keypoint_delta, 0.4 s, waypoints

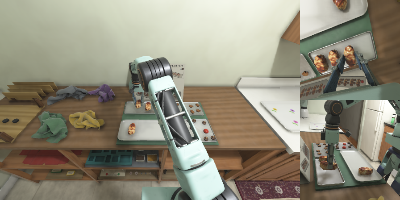R -85 609 626, 0 100 0, -100 0 8, 39. Base. Camera 1569, 0 68 73, 100 0 0

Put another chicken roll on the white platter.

R522470408495500501504500500 B499500500
